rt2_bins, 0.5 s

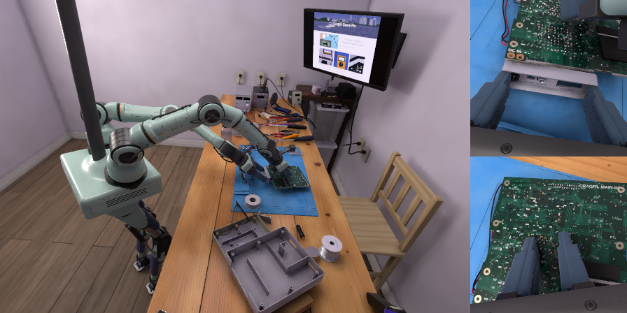R 585 -452 59, 60 -14 -79, -26 -97 -3, 24. L 508 -367 37, 61 -49 -62, -58 -81 7, 81. Camera -225 -965 755, 56 61 -55, 76 -65 4

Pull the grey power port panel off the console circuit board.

0 128 128 128 128 128 128 190 125 129 128 128 128 128 8
